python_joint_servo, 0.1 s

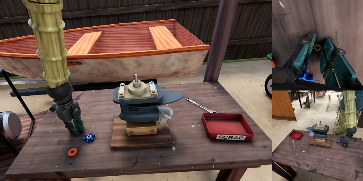R joints 112 -13 23 97 -48 -22 -9, 655 83 19, 0 1 -100, 97 -26 0, 22. Torso joints 703. Base. Camera 236 -331 553, 80 20 -56, 20 -98 -7
arm.servo_j([1.952, -0.224, 0.394, 1.699, -0.840, -0.377, -0.152])
arm.gripper.move(0.022)
torso.move(0.703)
base.move(0.000, 0.000, 0.000)

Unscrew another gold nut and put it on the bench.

arm.servo_j([1.965, -0.220, 0.400, 1.708, -0.837, -0.381, -0.155])
